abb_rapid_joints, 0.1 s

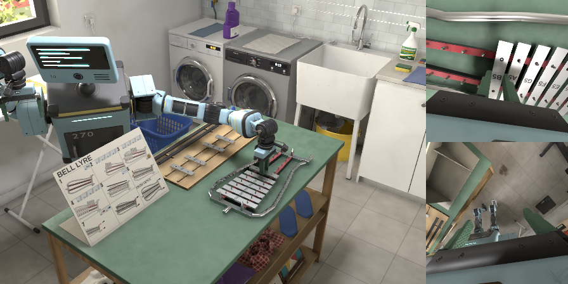R joints 14 140 55 102 -36 102 -131, 361 -238 385, 0 0 -100, 0 -100 0, 110. L joints 99 65 -50 47 -111 100 14, 496 691 48, 1 0 -100, 60 -80 0, 24. Torso joints 378. Base. Camera 1956 20 1145, -82 25 -51, 29 96 0
T_ROB_R: MoveAbsJ [14.4,139.6,54.6,101.5,-35.6,102.2,-131.0], vmax, fine, tool0;
T_ROB_R: g_MoveTo 110.0;
T_ROB_L: MoveAbsJ [99.1,65.3,-49.5,46.9,-111.3,99.8,13.8], vmax, fine, tool0;
T_ROB_L: g_MoveTo 24.1;
Set_torso [378.5];
Set_base [0.0,0.0,0.0];

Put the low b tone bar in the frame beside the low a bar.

T_ROB_L: MoveAbsJ [98.4,65.4,-49.5,47.0,-111.0,99.1,13.9], vmax, fine, tool0;
T_ROB_L: g_MoveTo 0.2;
